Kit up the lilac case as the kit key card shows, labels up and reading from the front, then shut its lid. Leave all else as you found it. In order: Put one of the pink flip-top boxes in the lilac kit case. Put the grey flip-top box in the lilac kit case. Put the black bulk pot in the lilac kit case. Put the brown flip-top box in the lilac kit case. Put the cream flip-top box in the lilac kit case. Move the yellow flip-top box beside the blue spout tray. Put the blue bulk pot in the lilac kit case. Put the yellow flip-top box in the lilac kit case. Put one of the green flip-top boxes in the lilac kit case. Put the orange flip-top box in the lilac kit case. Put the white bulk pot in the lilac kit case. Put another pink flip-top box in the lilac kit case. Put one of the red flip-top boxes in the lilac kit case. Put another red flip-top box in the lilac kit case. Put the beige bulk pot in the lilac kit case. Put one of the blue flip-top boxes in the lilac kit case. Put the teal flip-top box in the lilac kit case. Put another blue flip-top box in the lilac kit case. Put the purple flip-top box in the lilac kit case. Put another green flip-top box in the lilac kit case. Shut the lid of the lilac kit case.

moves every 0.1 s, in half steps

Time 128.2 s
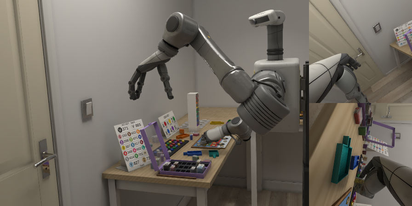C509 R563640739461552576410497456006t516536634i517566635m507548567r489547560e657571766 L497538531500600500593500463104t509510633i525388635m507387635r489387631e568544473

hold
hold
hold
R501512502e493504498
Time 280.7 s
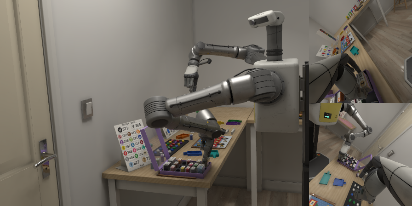C509 R551565753499600500455499410025t514523634i516579636m507547580r489543571e646520770 L556638665482598497470492405033t513484634i517418635m507452568r489453560e500561580

L497506499503500491500
L493508498503500482500
L488510496503500478500t502483498i501513498
L486512496505500477500
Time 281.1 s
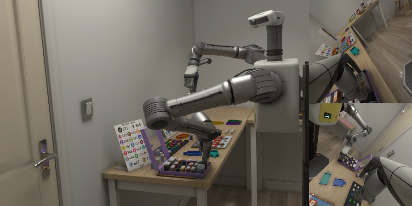C509 R552565753499600500455499410024t514523634i516579636m507547580r489543571e646520770 L555640665493600499469496405033t513484634i517419635m507452568r489453560e500562575

L490510495505500484500t502482497
hold
L501500497501500497500
hold
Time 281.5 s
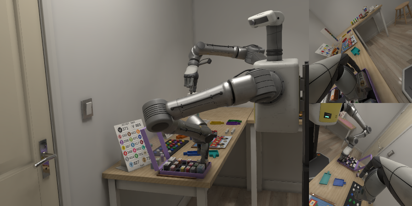C509 R551565753499600500455499410024t514523634i516579636m507547580r489543571e646520770 L554641665500600501469501405032t513483634i516417635m507452568r489453560e500563571

hold
Lt501492499i501508499
L501496497t500499500i500500501
Lt500501500i500499500
hold
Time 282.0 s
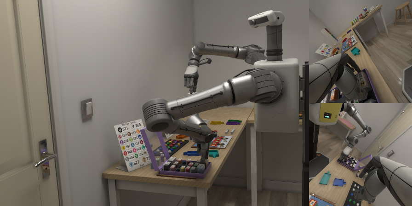C509 R552565753499600500455499410024t514523634i516579636m507547580r489543571e646520770 L554641665500600501469501405035t513485634i516416636m507452568r489453560e500563571

Lt500501500i500500499
L501496497t500501500i500499500
L501490497t499503500i500496500
L499482498
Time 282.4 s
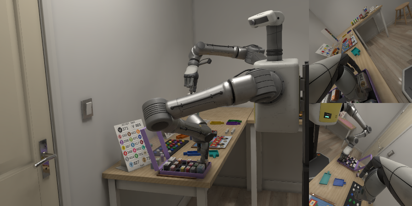C509 R551565753499600500455499410024t514523634i516579636m507547580r489543571e646520770 L554640665500600501469501405037t513486634i516414635m507452568r489453560e500562571

L499468498m500500502r500501502
L492458501501496502500t500499500m500501506r500502505
L458466512506484506500t500499500m500500506r500501506
L425482521513474508500m500500507r500501506
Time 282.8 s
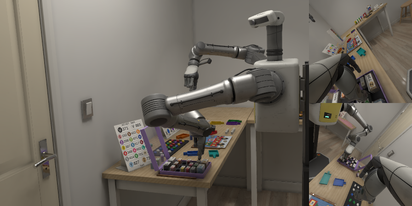C509 R552565753499600500455499410025t514523634i516579636m507547580r489543571e646520770 L550633666498600502474502403039t512487634i516412635m507452573r489455564e499558569

L416494521516472510500m500500506r500501505e506526468
L430498517512476511500m500501505r500502505e505524477
L463498508506486506500m500501503
L488498502m500500502
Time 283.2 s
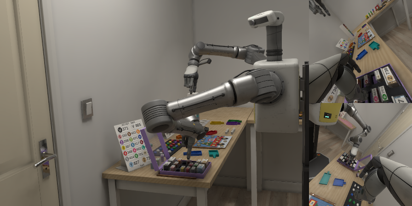C509 R551565753499600500455499410025t514523634i516579636m507547580r489543571e646520770 L535632671492599510490509401038t512487634i516412635m507453579r489457571e500562564

Lm500500501
hold
hold
B500495500
B500485500
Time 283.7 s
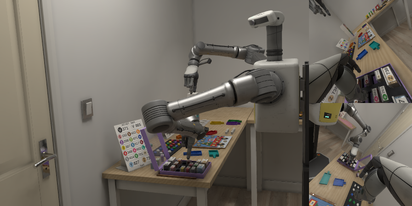C509 R552565753499600500455499410024t514523634i516579636m507547580r489543571e647520770 L535632671492599510490509401038t512487634i516412635m507453580r489457571e500562564

B500474501
B500465501
B500456501
B500449501
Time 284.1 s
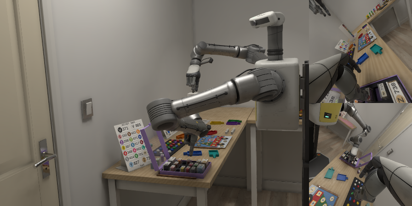C509 R557565766499600500456499410025t514523634i516579636m507547580r489543571e652520783 L541632684492599510490509401038t512487634i516412635m507453580r489457571e506563577

B500443502
B500440502
B500438502
B500438502
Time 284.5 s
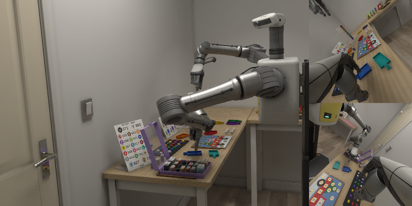C509 R565565790499600500456499410025t514523634i516579636m507547580r489543571e660520807 L550632707491599510491509401038t512487634i516412635m507453580r489457571e515562600

B500440502
B500444501
B500451501
B500458501
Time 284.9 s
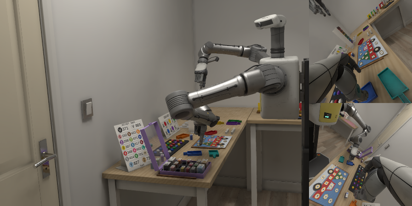C509 R574566812499600499457499410025t514523634i516579636m507547580r489543571e668520829 L558632729491599509491509401038t512487634i516412635m507453580r489457571e524562621

B500466501
B500476501
B500487500
hold
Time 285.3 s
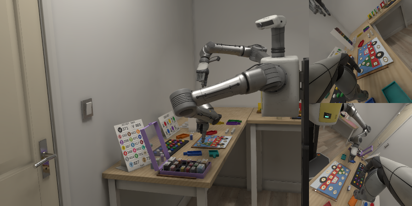C509 R577566822499600499457499410025t514523634i516579636m507547580r489543571e672520840 L562632739491599509492509401038t512487634i516412635m507453580r489457571e528562631

hold
hold
hold
hold
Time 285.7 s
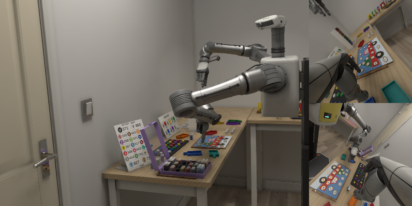C509 R577565821499600500457499410025t514523634i516579636m507547580r489543571e672520840 L562632739491599510492509401038t512487634i516412635m507453580r489457571e528562631

hold
hold
hold
L470500504502490506500t500501500i500501500
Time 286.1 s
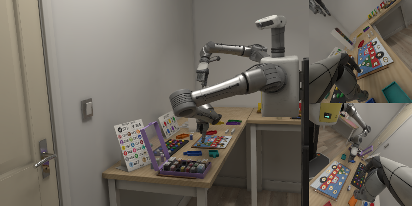C509 R577565822499600500457499410025t514523634i516579636m507547580r489543571e672520840 L562632739491599510492509401038t512487634i516412635m507453580r489457571e528562631

R501498497 L437502514503480510500t501497500i500505500
L410504521506472513500t501494500i500508500
L394504524506466517500t502490500i500511500e506524506
L385504527506464517500t502491500i500511500e505520522
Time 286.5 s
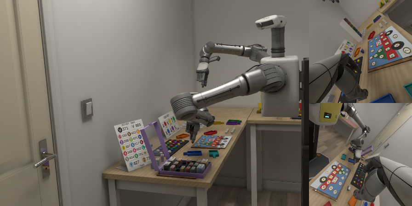C509 R577566822499600500457499410025t514523634i516579636m507547580r489543571e672520840 L544633743481598510510512401029t513482634i516419635m507453580r489457571e529566631

L379506529504464520500t501492500i500505500
L375506530502464520500t501497500
L377506530502464520500i500505499m500500499e507522546
L378504532502464520500t500501500i500501500m500500501e508518556
